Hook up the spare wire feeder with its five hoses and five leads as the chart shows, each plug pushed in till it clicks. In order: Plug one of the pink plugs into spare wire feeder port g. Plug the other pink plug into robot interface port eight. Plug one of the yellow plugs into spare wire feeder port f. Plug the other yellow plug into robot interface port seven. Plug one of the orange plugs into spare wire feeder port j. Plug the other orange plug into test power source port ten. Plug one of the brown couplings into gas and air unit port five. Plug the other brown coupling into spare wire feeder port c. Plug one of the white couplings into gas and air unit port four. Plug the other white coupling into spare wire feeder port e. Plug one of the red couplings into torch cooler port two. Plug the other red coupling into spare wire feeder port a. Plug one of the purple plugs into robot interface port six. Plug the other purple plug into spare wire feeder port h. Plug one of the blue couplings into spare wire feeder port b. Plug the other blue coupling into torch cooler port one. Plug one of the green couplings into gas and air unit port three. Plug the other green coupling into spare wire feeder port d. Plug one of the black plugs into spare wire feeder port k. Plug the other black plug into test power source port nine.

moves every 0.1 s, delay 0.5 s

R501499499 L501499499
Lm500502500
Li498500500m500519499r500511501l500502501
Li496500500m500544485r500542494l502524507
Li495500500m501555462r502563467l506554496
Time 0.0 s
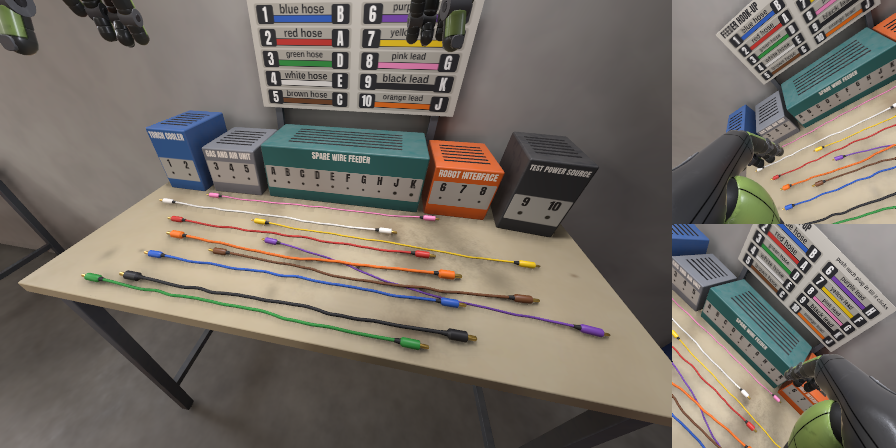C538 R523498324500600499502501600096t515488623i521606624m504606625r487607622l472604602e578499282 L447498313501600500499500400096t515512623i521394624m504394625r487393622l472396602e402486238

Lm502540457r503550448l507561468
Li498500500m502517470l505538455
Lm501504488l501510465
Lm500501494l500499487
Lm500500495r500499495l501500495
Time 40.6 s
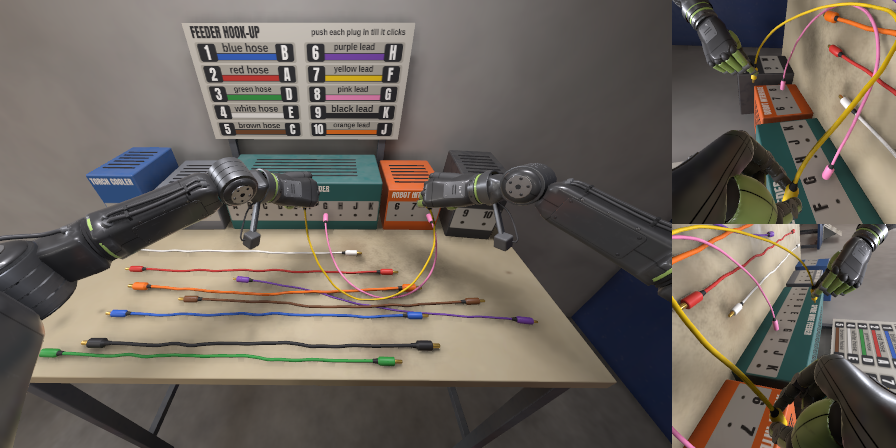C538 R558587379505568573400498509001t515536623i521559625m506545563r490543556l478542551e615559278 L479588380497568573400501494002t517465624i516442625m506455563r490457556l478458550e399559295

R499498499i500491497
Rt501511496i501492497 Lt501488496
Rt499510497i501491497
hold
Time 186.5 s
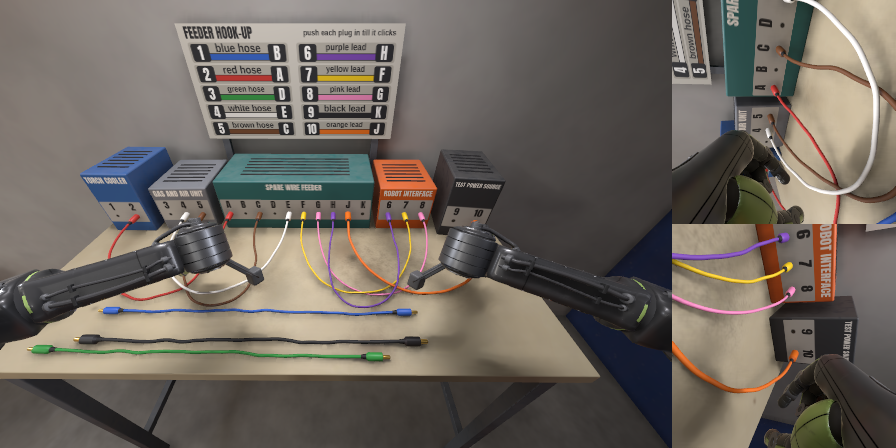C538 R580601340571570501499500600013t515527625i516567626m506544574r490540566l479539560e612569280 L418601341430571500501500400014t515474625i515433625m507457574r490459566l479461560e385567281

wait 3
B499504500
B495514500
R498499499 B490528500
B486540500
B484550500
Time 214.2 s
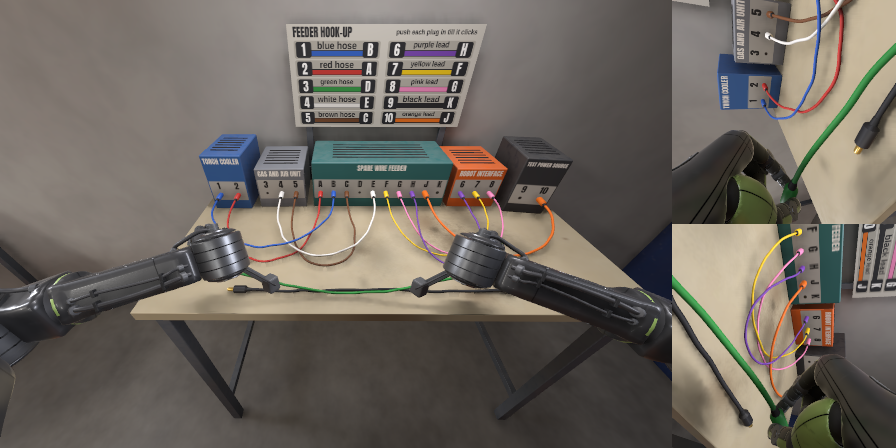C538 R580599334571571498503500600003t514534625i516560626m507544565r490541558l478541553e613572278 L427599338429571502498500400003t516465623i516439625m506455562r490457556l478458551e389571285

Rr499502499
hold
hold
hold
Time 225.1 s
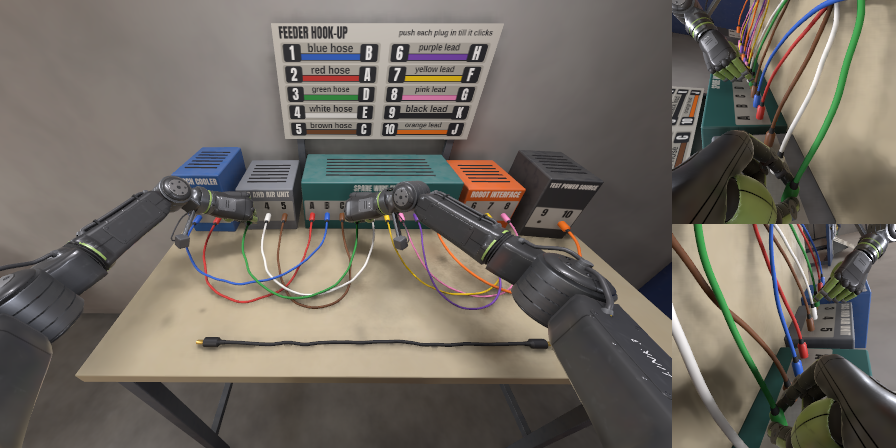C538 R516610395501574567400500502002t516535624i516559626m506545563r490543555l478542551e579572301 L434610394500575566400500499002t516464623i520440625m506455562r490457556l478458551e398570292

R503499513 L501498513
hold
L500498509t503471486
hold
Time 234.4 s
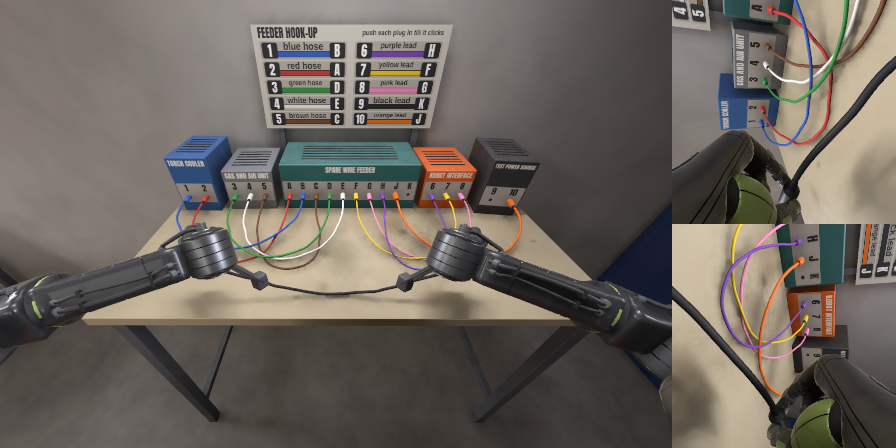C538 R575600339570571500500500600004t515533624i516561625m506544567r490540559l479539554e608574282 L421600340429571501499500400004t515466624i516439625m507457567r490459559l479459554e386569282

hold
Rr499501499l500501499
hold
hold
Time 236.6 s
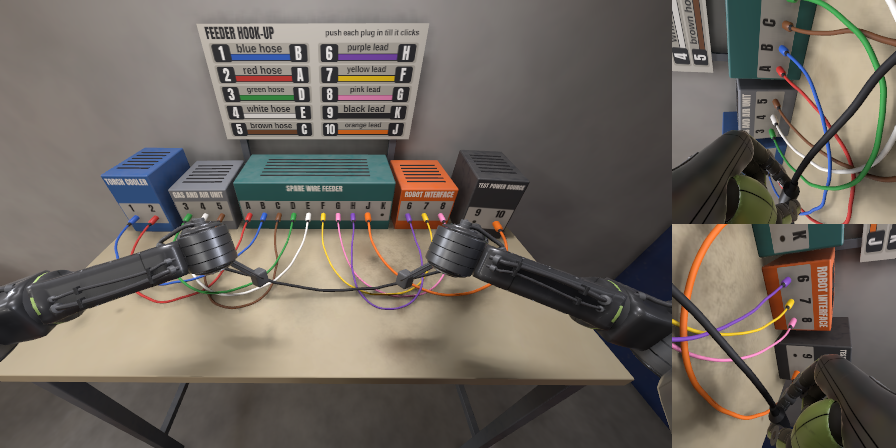C538 R574599338570571500500500600004t515533624i516561625m507545563r490543556l478542551e607574282 L421599340429571500500500400004t515466624i516439625m507455563r490458557l478458551e386569281

hold
hold
hold
hold
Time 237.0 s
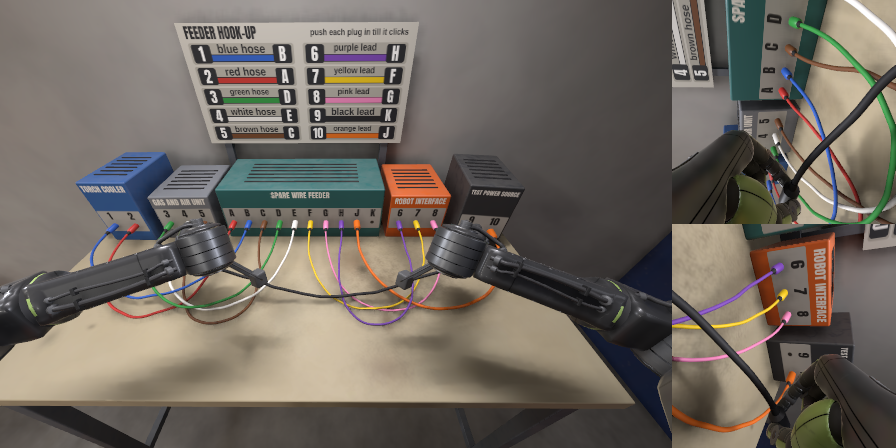C538 R574599338570571500500500600004t516533624i515561625m507545563r490543556l478542550e606574282 L420599339429570500500500400004t515466624i516439625m507455563r490458557l478458551e385568280

hold
hold
hold
hold
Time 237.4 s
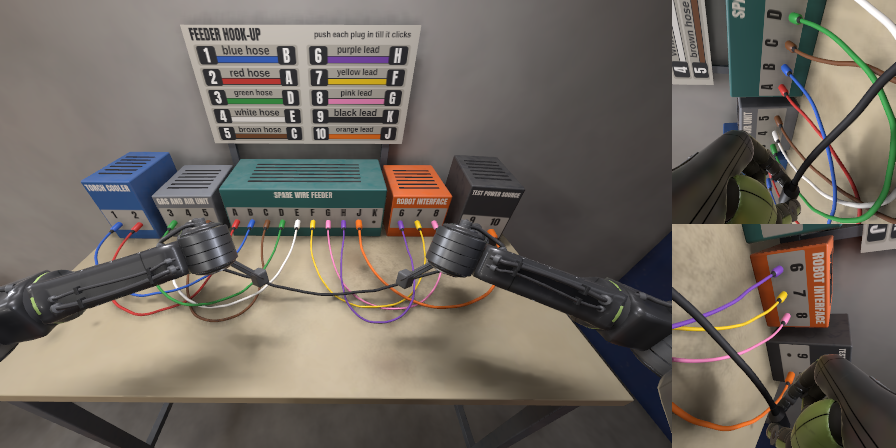C538 R574599339571571500500500600004t516533624i515561625m507545563r490543556l478542550e608574283 L421599340429571500500500400004t515466624i516439625m507455563r490458557l478458551e386569282

hold
Lt505469486m500499500r500499499
hold
hold
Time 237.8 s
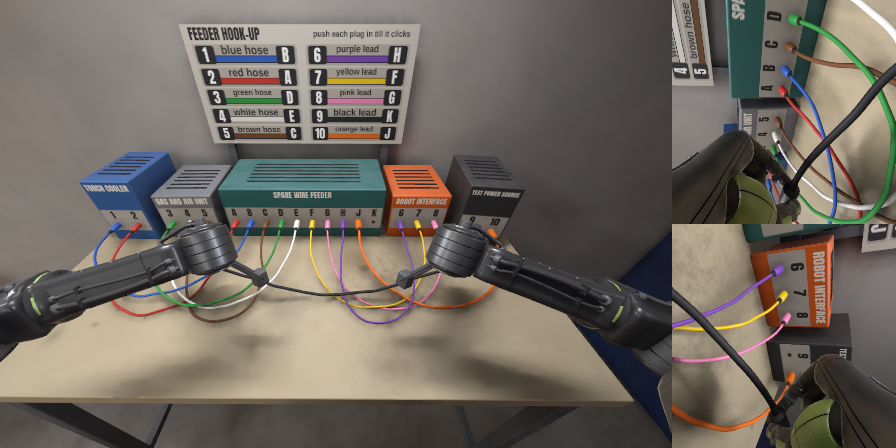C538 R574599339571571500500500600004t516533624i515561625m507545563r490543556l478542550e608574283 L421599340429571500499500400004t515466624i516439625m507455563r490458557l478458551e386569282

hold
R501498504501495500500 L511498505500505500500
R503498509502490499500 L523497513500511500500
R506497514504486499500 L535497519500517500500
R507497517504482499500 L541497523500520500500
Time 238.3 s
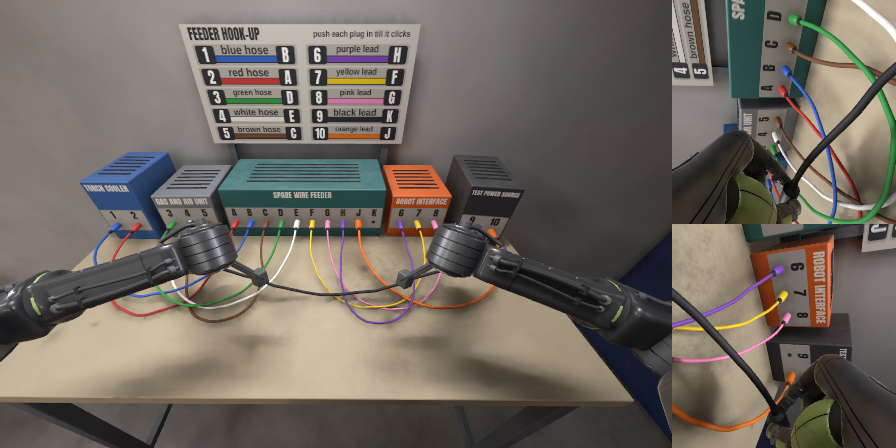C538 R574599339571571500500500600004t516533624i515561625m507545563r490543556l478542550e608574283 L421599340429571500499500400005t516466624i516439625m507455563r490457556l478458551e386569282

R507497518504481499500 L544496524500522500500
R507497518505481499500 L544496524500522499500
R507497517505480499500 L543496524500522499500e515496513
R507497516504480499500 L543496523500522499500
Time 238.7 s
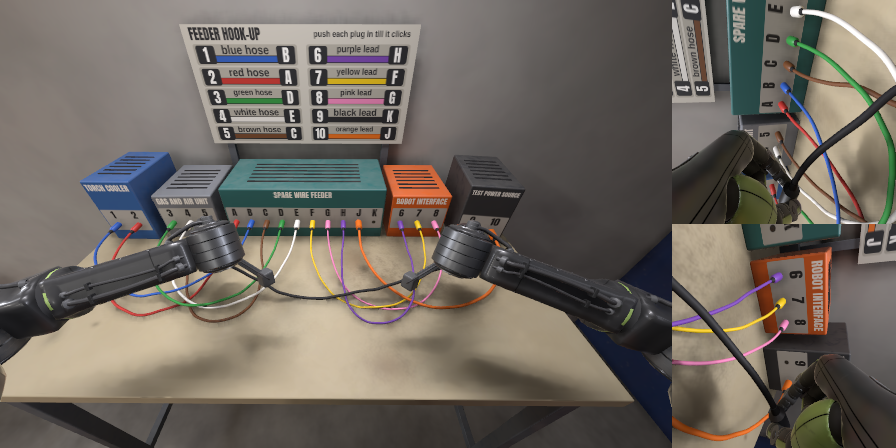C538 R575598342571570508491498600004t516533624i515561625m507545563r490543556l478542550e610573281 L427598344430571508489500401005t516467624i516439625m507455563r490457556l478458551e388569284

R508497515503480499500t503529487 L544497521500522499500
R508498515502480499500 L546498519500522499500
R508499514500480499500 L546498517500522499500
R509499512499480499500 L547498515500521499500
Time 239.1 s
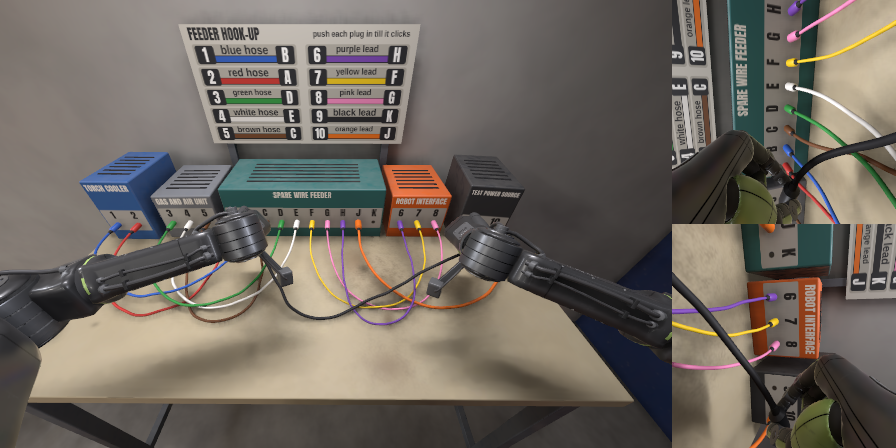C538 R578598351567568531464493593004t516533624i515561625m507545563r490543556l478542550e616571273 L446597356436571529458499409005t515467624i516439625m507455563r490457556l478458551e395569291

R509498511499480499500 L547499512500521499500e522497512
R509498510498481499500 L548500510500521500500e521496511
R509499508497481499500 L548500509500521499500
R509499507496481499500 L548500507499520499500
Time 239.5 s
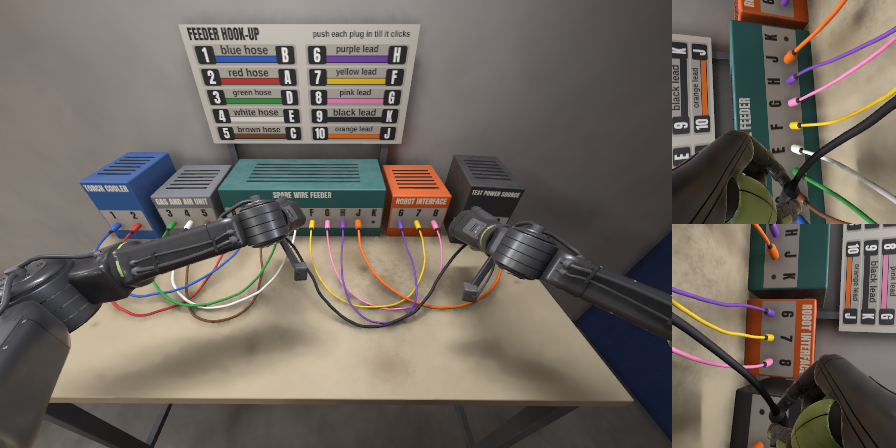C538 R581597359556566551439491578004t515533624i515561625m507545563r490543556l478542550e623568264 L466597366449572547432499427005t516467624i516439625m507455563r490457556l478458551e403568296

R509499507496481499500 L547500507499520499500
R509499507496481499500 L548500507500520499500
R508500507496481499500 L548500508500520499500
R507499506495481499500 L547500507500520499500
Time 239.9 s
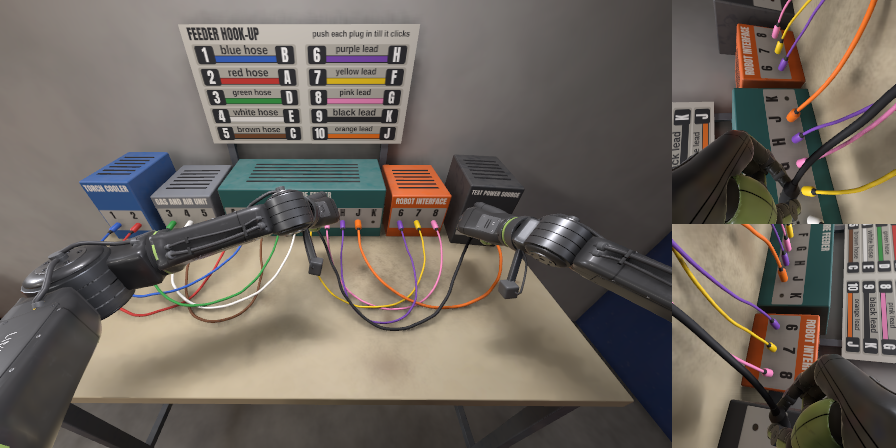C538 R584597364540567563419494558004t515533624i515561625m507545563r490543556l478542550e626563259 L487597372465572560413499451005t516467624i516439625m507455563r490457556l478458551e412567301

R505499504496484499500 L538500506500516499500
R502498503498488499500 L526499504500512499500
R500498501499493499500 L513498501
L503498499500502499500
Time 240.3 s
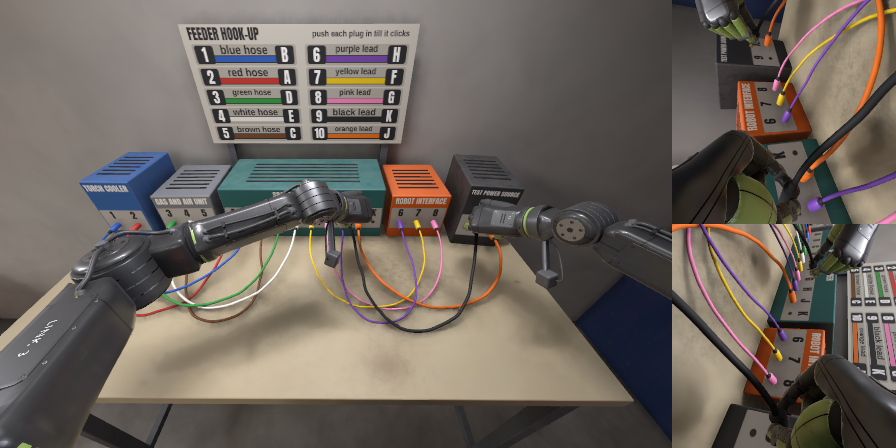C538 R588597368523570568406498534004t515533624i515561625m507545563r490543556l478542550e626560259 L509597375485573567402499479005t516467624i516439625m507455563r490457556l478458551e424566305

hold
hold
R499499499
hold
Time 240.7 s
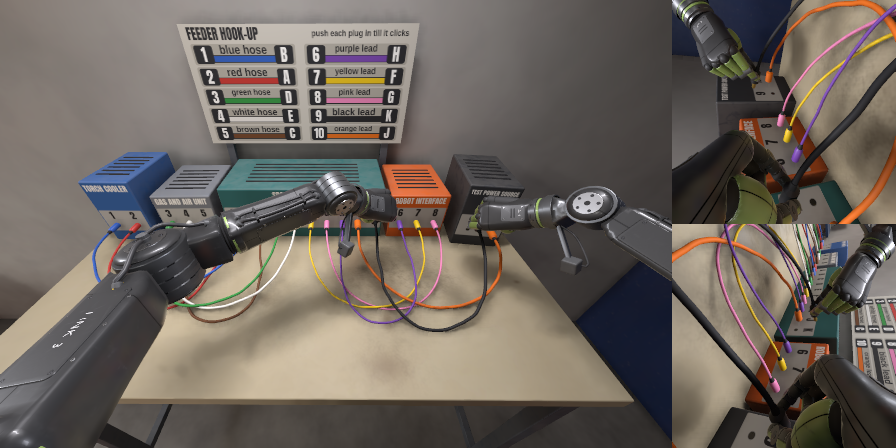C538 R590598370509573568401500514004t515534624i515561625m507545563r490543556l478542550e623562263 L524597378500573568400500500005t516467624i516439625m507455563r490457556l478458551e435565308

R498499499 L499499499
R497498498 L498499499
hold
hold
L499499498
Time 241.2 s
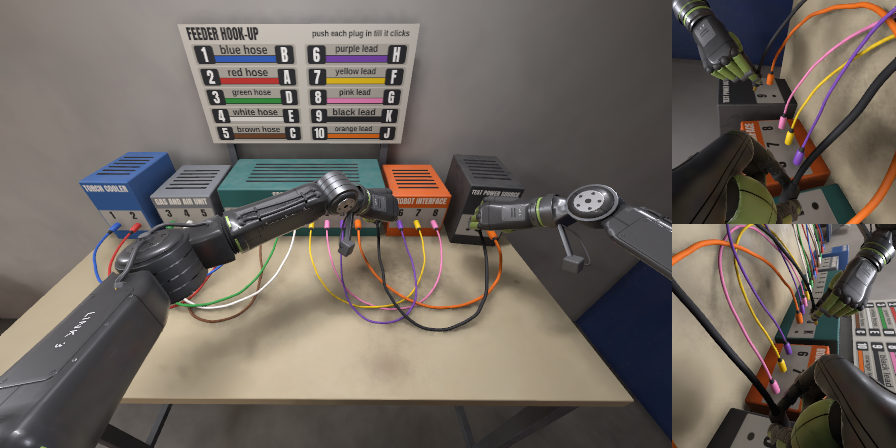C538 R590597370509573568401500513004t515534624i515561625m507545563r490543556l478542550e623562264 L525597378500573568400500500005t516467624i516439625m507455563r490457556l478458551e437565308

hold
hold
R499499499
hold
hold
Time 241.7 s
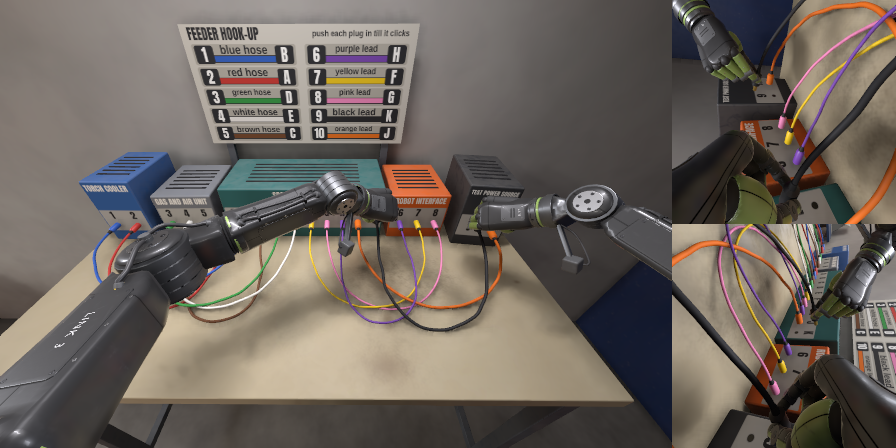C538 R589597370509573568401500513004t515534624i515561625m507545563r490543556l478542550e623562264 L525598378501573568400500500005t516467624i516439625m507455563r490457556l478458551e436565308

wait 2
R501509499497500501500 L500510501499500500500
R503519500495501501500 L500521503e506507499
R504523502495501500500 L501526504
R503520504496500500500 L500522505499499500500
R501516505 L499517506
R501510507 L499511507500500500500
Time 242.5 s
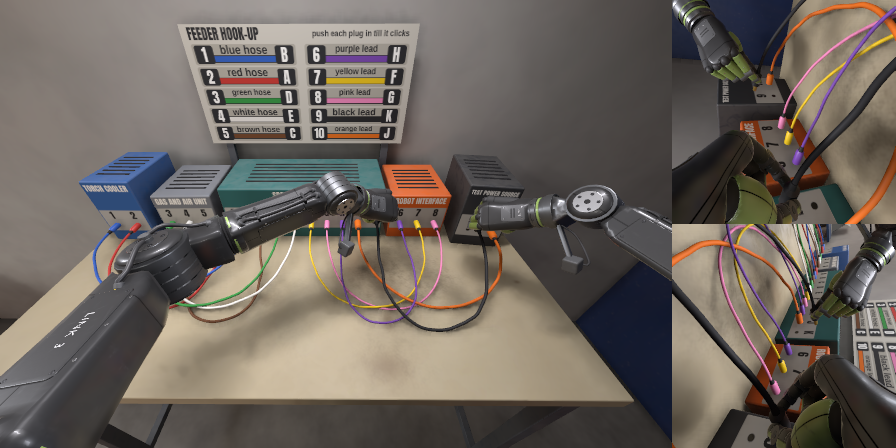C538 R589598370509573567401500513004t515534624i515561625m507545563r490543556l478542550e623562264 L525598378500573568400500500005t516467624i516439625m507455563r490457556l478458551e436565308

R500505504 L499505504
hold
hold
hold
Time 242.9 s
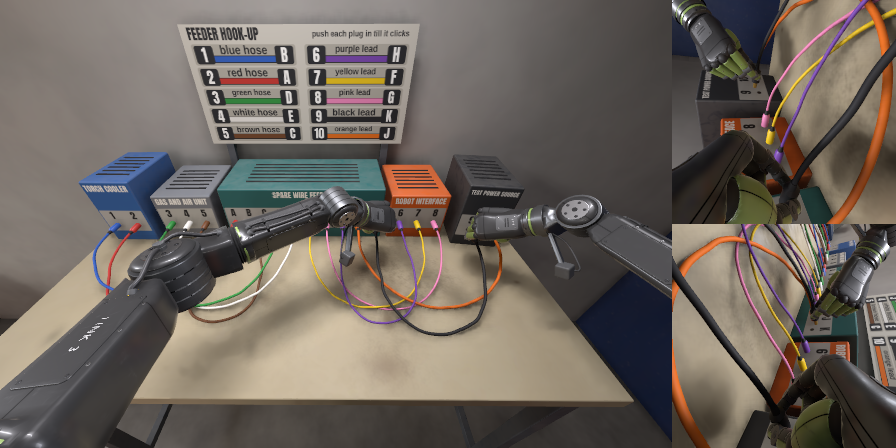C538 R591608371508578562401500513004t515534624i515561625m507545563r490543556l478542550e621565267 L525609381500574567400500499005t516467624i516439625m507455563r490457556l478458551e439569307

L499499499
hold
R498497499
R498497499 Lt506469486i505529486
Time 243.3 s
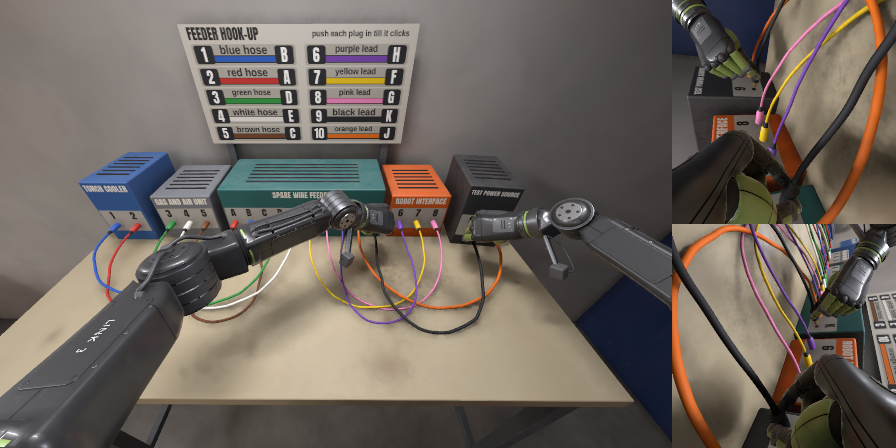C538 R592610373508578562401500513004t515534624i515561625m507545563r490543556l478542550e619567269 L525611383500574567400500500005t516467624i516439625m507455563r490457556l478458551e441570307

hold
hold
hold
hold
hold
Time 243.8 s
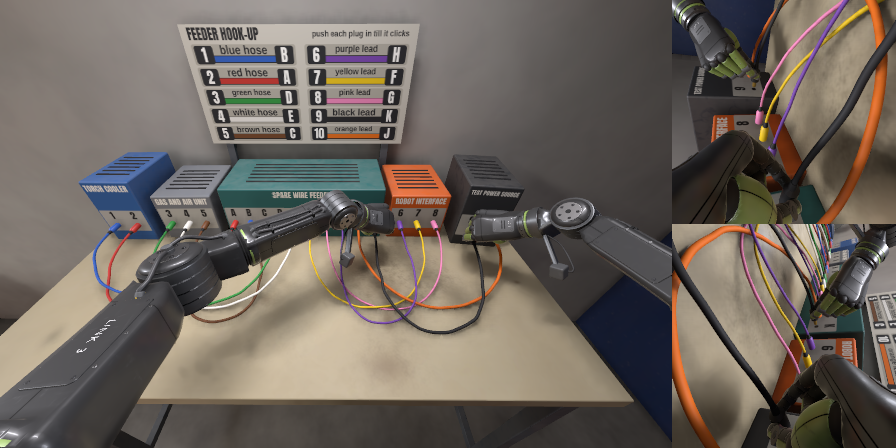C538 R592610373508578562401500513004t515534624i515561625m507545563r490543556l478542550e619566269 L525611383500574567400500500005t516467624i516439625m507455563r490457556l478458551e441570307

R500499501e498497505 L499498500501502500500
R500499502 L500498501502503500500t502469486
R500499502 L500498501502503500500
R499499501 L500498500
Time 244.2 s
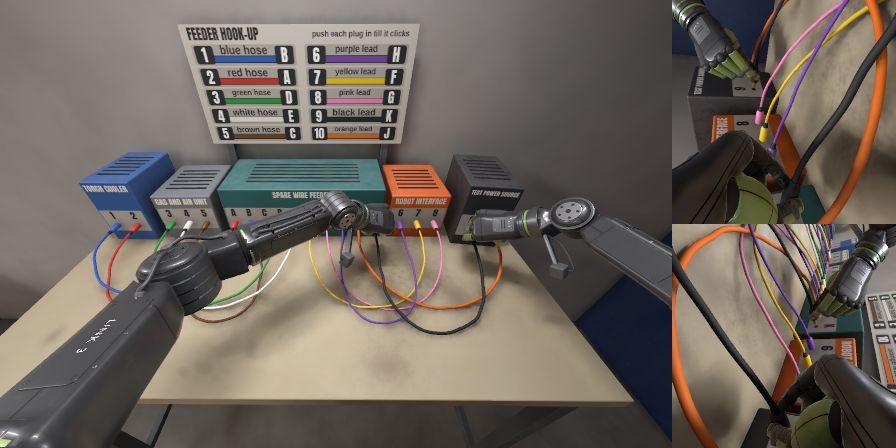C538 R592610373508578562401500513004t515534624i515561625m507545563r490543556l478542550e619566269 L525611383500574567400500500005t518467624i516439625m507455563r490457556l478458551e441571307

R499499502 L499499502
R499498504 L499499503
R500498505 L499499504
R500498504 L499498504
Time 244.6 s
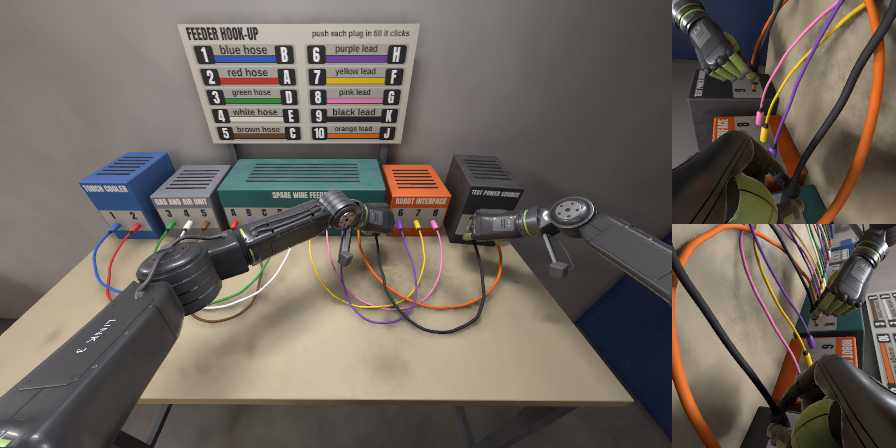C538 R592610374508578562401500513004t515534624i515561625m507545563r490543556l478542550e619565270 L526611383502573568400500502005t518467624i516439625m507455563r490457556l478458551e441570307

R499498502 L499498502
hold
hold
Lt501469486
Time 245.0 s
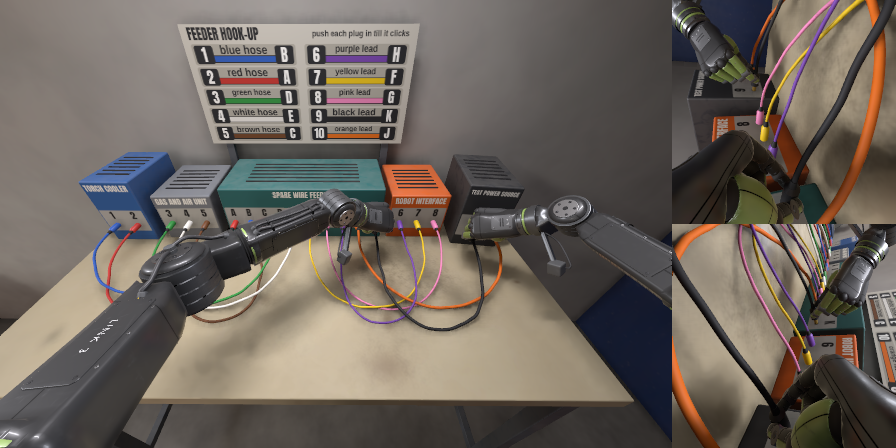C538 R592610376508578562401500513004t515534624i515561625m507545563r490543556l478542550e618566271 L526611385502573569400500503005t518467624i516439625m507455563r490457556l478458551e442571307

hold
R500499500503499499500t503530486i506469485 L498499500501500500500t501468485i506531484
R502500500507498499500 L496499500503501500500
R503500501509497499500 L495499501504502500500
R502499504509497498500 L495499504504502500500
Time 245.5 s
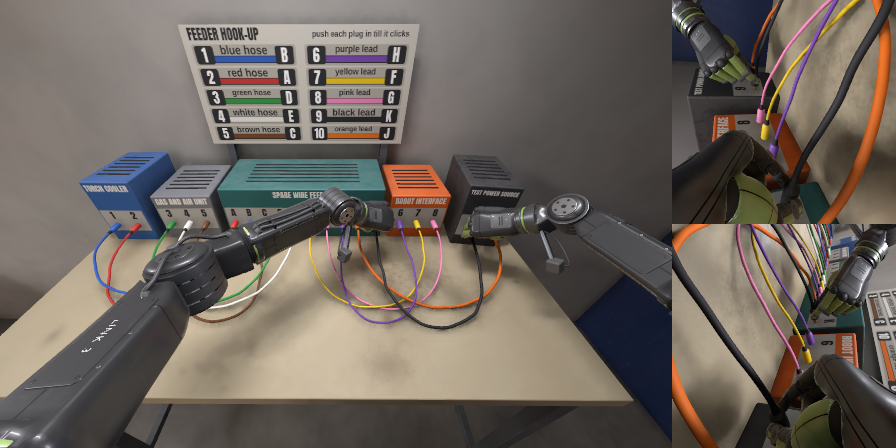C538 R592610377508578562401500513004t516534624i515561625m507545563r490543556l478542550e617566273 L526611386502573569400500503005t518467624i516439625m507455563r490457556l478458551e443570307

R502499507507497498500 L496499508503502500500
R501499509 L495499510
R502498511 L495499510t501468485i506532484
R502499514501501500500 L496500513
R503499513 L496500513
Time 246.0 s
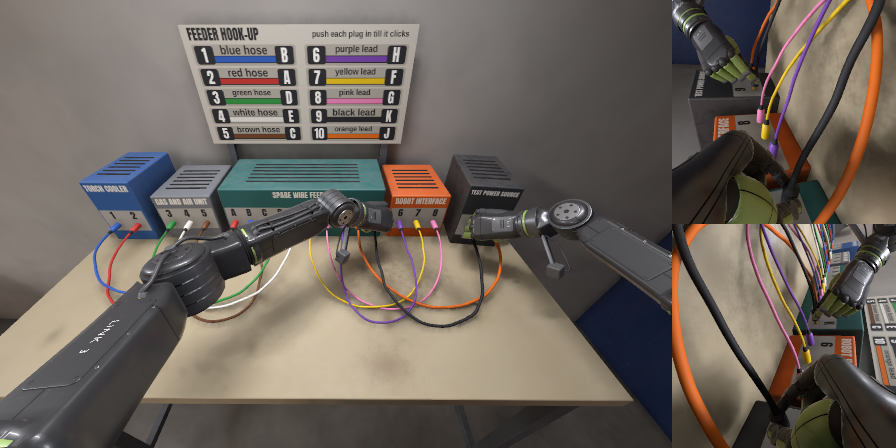C538 R593611377507573568401500510004t516534624i516561625m507545563r490543556l478542550e618568271 L525611386503570571400500505005t517466624i516439625m507455563r490457556l478458551e442571307

hold
Rt501530486i505468484
hold
hold
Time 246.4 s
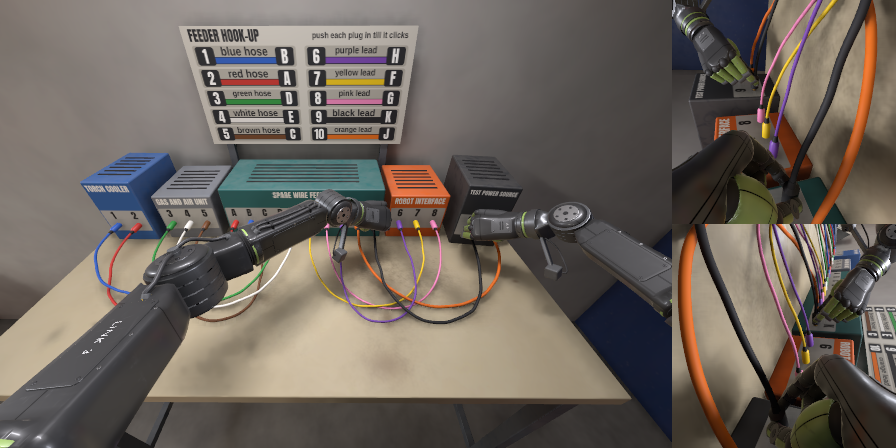C538 R593611380506569572400501507004t517534623i516561625m507545563r490543556l478542550e617569274 L525611389505569572400500507004t518466624i516439625m507455563r490457556l478458551e443572308

R500500503t500516495i502483494 L498499503t499483494i502518493
R499500498t499500500i499500500 L500499498t500499500i500501500
R498500498t500498500i500502500 L500499498t500502500i500498500
R499499499t500497500i500504500 L499497498t501504500i501496500
R498493497t500489500i500510500m500499503r500499502l500499501 L499490496t499511500i500490500m500500502r500501502l500501501
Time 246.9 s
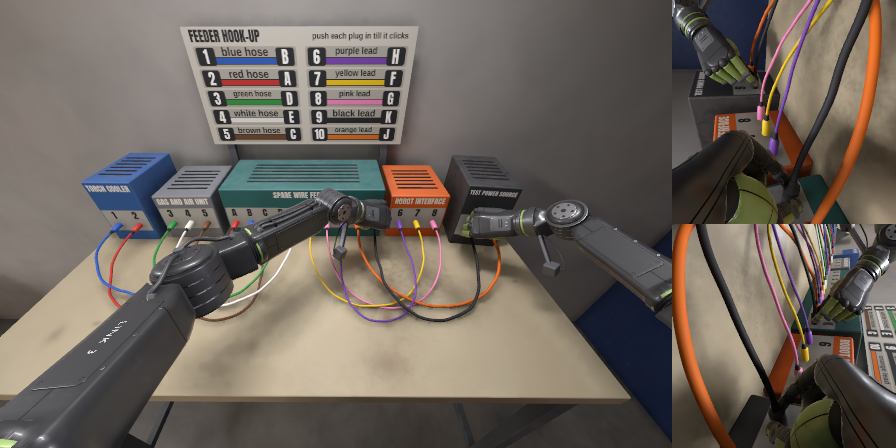C538 R593610381505569572400501507003t518535623i517562625m507545563r490543556l478542550e616570275 L525611391505569572400500507004t518466624i516439625m507455563r490457556l478458551e445572309

R498485494t498486500i499511500m500500506r500500504l501498505 L499480491t498513500i500487500m500502507r500503503l500502504
R499478491t498489500i499507500m500500506r500499505l500499504 L498469483501499500500t497509500i499492500m500502507r500502506l500501503e487484503
R498475488t498496500m500500506r500499503l501499505 L497464475501498500500m500501507r500501504l501501505e480481502
R497474483500501500500i499500500m500499505r500497504l501499504 L490469468500496500500m500500505
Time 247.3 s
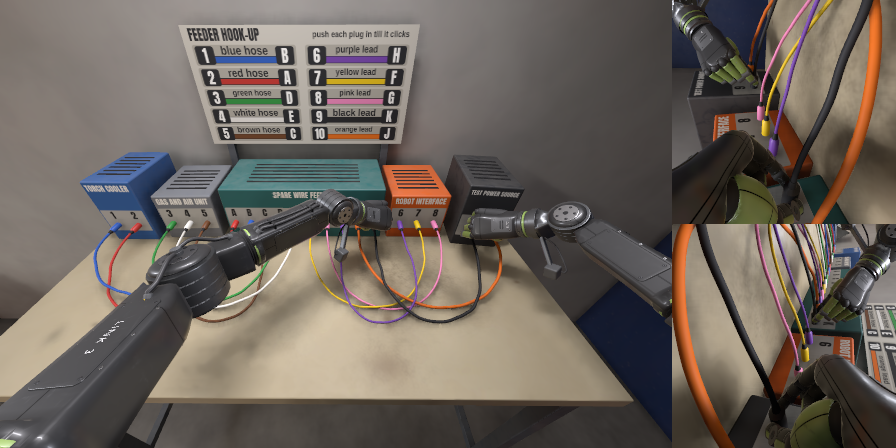C538 R593610380506569572400501508007t518532624i516563625m507545563r490543556l478542550e617569272 L526611389504569573400499507007t518468624i516437626m507455563r490457556l478458551e444571307

R496475479500502500500m500499504 L482478463499494500500r500500502l501501504
R496479475500503500500r500499503l500499502 L473488463500493499500r500500502l500500502
R497484472500505500500r500500502l500500502e514486473 L466498465500493500500m500500501r500500502l500500502
R497492469500507500500r500500502 L463504467499493500500r500500502
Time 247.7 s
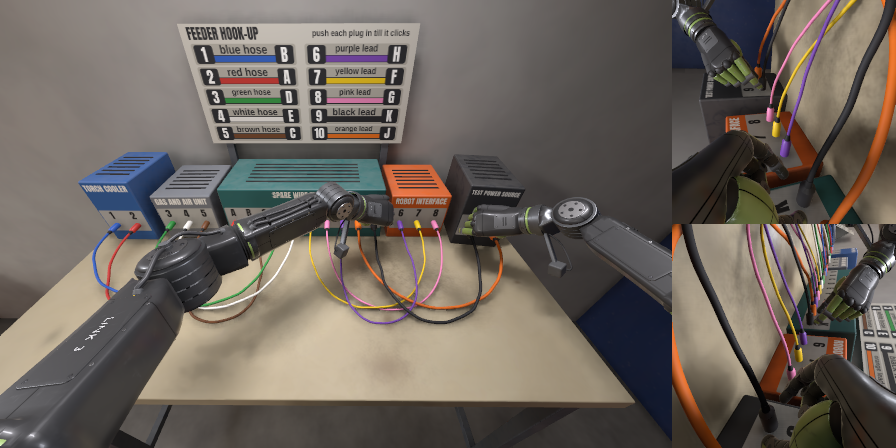C538 R593606378506569572400501508025t516519624i516574625m507544568r490542560l478540554e619567269 L525604386504568573400499506024t517480624i516425625m507456569r490460559l478460554e440568307

R498498468500508500500 L463505467499493500500r500500502
R499503468500508500500 L463506467500493500500
R499506468500508500500 L463506467500493500500r500500501
R498507468500508500500 L463507467499492500500
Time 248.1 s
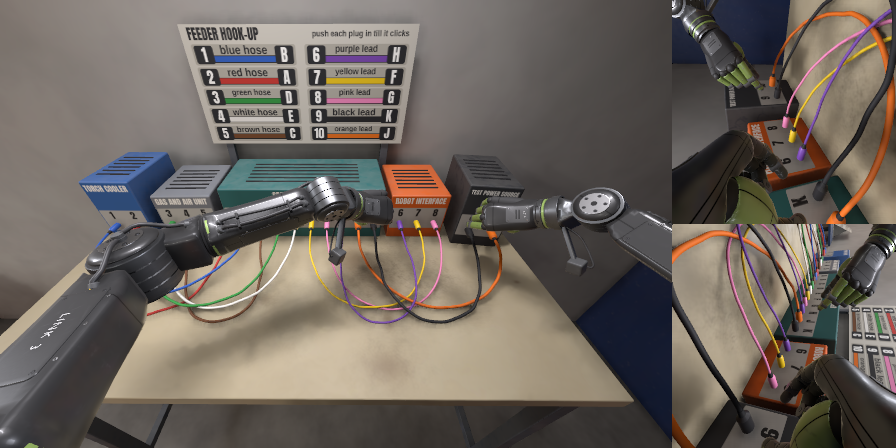C538 R592596370508569572401501511024t515519624i515574625m507543573r490540564l479539558e624563262 L519594371499568573400500499025t515481624i515425625m507457573r490460563l479461558e426564306

R498507468500508500500 L463507467499492500500
R499507469500509500500 L463508467500493501500
R499508470500509500500 L464508468500493501500
R499506475500507500500 L470507474499494501500
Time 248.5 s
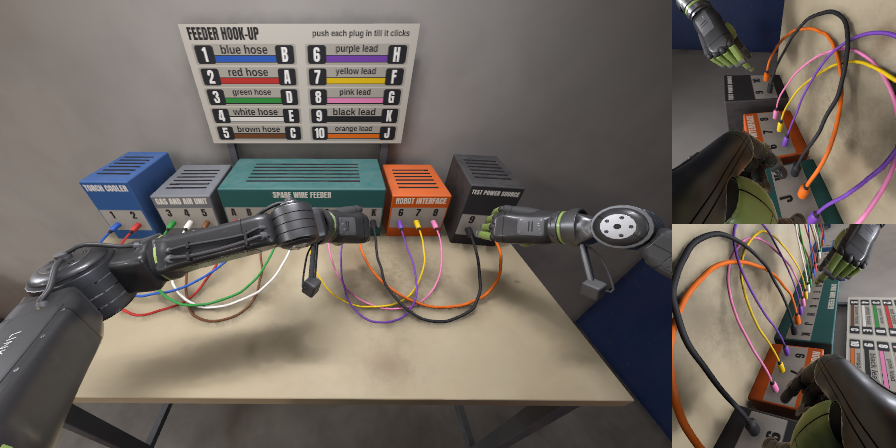C538 R592595356517569571402501522024t515519624i515574625m507543574r490540566l478539560e630558249 L503596357492568573401500489025t515481624i515425625m507457574r490460565l478461560e411568301

R499504482500505501500 L479505481499495500500
R499502491 L489503490
R499500497 L496501497
hold
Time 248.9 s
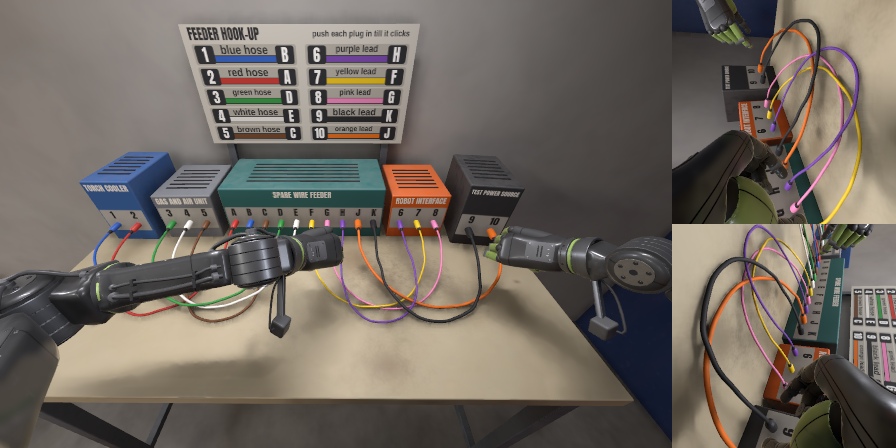C538 R592599343526568568406501534024t515519624i515574625m507543574r490540566l478539560e632555237 L488598344485568572402500479025t515481624i515425625m507457574r490460566l478461560e397571292

hold
hold
hold
hold
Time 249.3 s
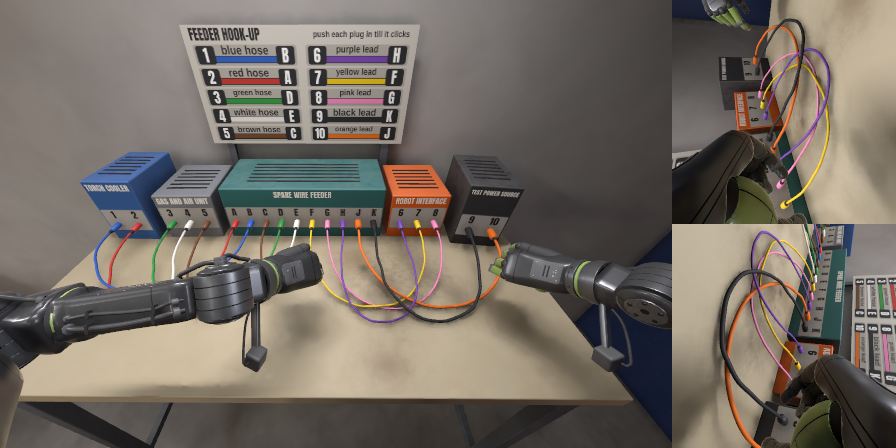C538 R592601336531569566409500542024t515519624i515574625m507543574r490540566l478539560e633553230 L479601336480568570404500472025t515481624i515425625m507457574r490460566l478461560e391573286

hold
hold
hold
hold
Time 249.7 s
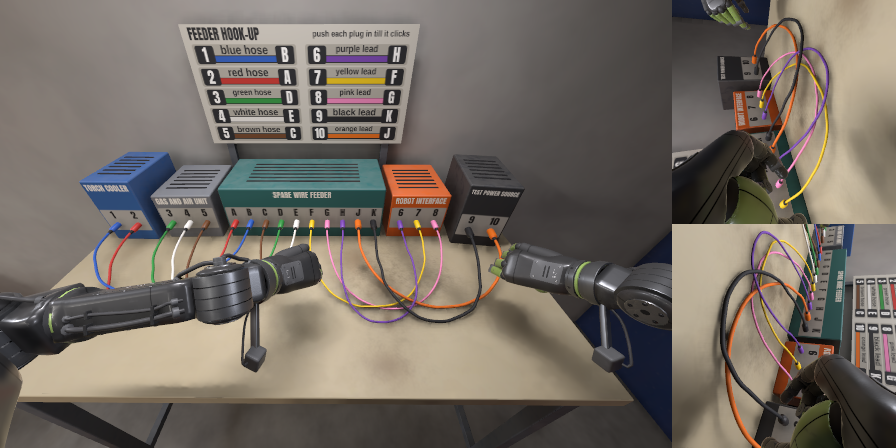C538 R592601335530569566409500542024t515519624i515574625m507543574r490540566l478539560e633553230 L479601335479569570404500472025t515481624i515425625m507457574r490460566l478461560e390573286

hold
hold
hold
hold
